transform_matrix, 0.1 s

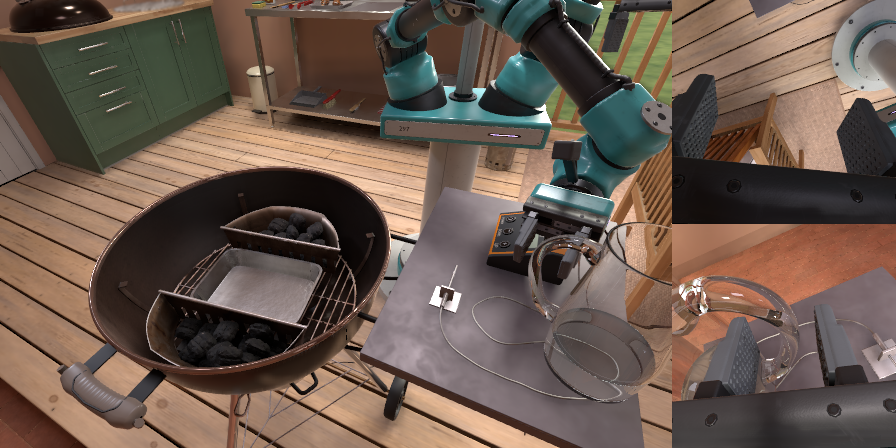R 812 98 916, 87 -40 -27, -44 -90 -7, 45. L 443 256 1087, 19 -1 -98, -70 -70 -13, 94. Camera 1211 -50 1255, -74 -25 -62, -28 96 -5
right matrix: 0.216 -0.437 0.873 0.812 -0.185 -0.896 -0.403 0.098 0.959 -0.074 -0.275 0.916; gripper: 0.045
left matrix: 0.688 -0.699 0.192 0.443 -0.711 -0.703 -0.013 0.256 0.144 -0.128 -0.981 1.087; gripper: 0.094

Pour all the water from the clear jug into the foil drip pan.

right matrix: 0.216 -0.436 0.874 0.825 -0.184 -0.897 -0.402 0.092 0.959 -0.074 -0.274 0.911
